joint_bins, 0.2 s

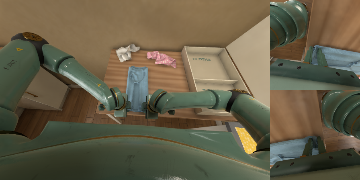R joints 54 31 -90 132 74 -107 43, 269 -52 15, 9 18 -98, -100 1 -9, 17. L joints 89 22 -124 133 67 -76 55, 270 59 15, 9 -17 -98, 100 1 9, 17. Torso joints 317. Base. Head 3 64. Camera 135 3 532, 45 3 -90, 6 -100 0

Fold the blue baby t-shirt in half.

128 128 129 127 128 129 127 33 128 128 128 128 128 128 127 29 128 128 128 128 128 128
